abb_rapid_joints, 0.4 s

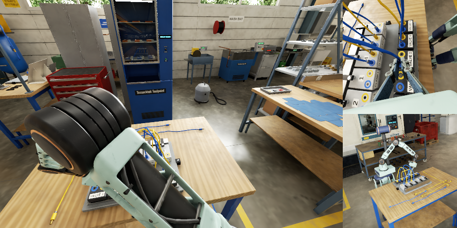R joints -56 38 -3 99 -28 72 145, 376 247 105, 16 -59 -79, -97 -25 -1, 8. Torso joints 364. Base. Head -12 33. Camera 6 116 670, 82 -17 -55, -20 -98 0
MoveAbsJ [-56.3,37.5,-3.3,98.7,-28.4,71.7,144.7], vmax, fine, tool0;
g_MoveTo 8.4;
Set_torso [364.0];
Set_base [0.0,0.0,0.0];
Set_head [-11.6,33.5];

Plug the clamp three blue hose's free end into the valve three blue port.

MoveAbsJ [-56.1,38.4,-3.3,98.9,-28.2,70.5,144.9], vmax, fine, tool0;
g_MoveTo 0.0;
Set_torso [363.2];
